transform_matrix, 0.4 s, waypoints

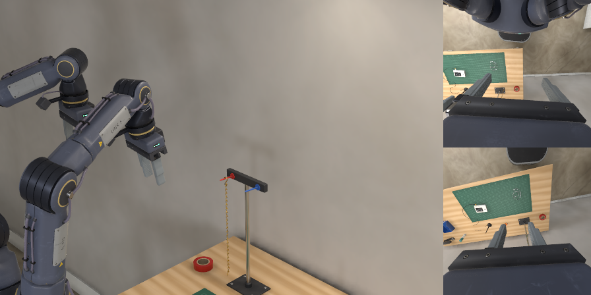R 396 -154 494, 19 1 -98, -3 100 1, 47. L 304 55 521, 0 0 -100, 0 100 0, 110. Camera -389 -1575 1270, 52 75 -40, 81 -58 -3
right matrix: -0.981 -0.025 0.190 0.396 -0.024 1.000 0.010 -0.154 -0.191 0.005 -0.982 0.494; gripper: 0.047
left matrix: -1.000 0.000 -0.001 0.304 0.000 1.000 0.001 0.055 0.001 0.001 -1.000 0.521; gripper: 0.110

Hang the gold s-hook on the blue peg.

right matrix: -0.834 -0.085 0.545 0.530 -0.064 0.996 0.056 -0.088 -0.547 0.012 -0.837 0.447; gripper: 0.032
left matrix: -1.000 0.000 -0.001 0.304 0.000 1.000 0.000 0.055 0.001 0.000 -1.000 0.521
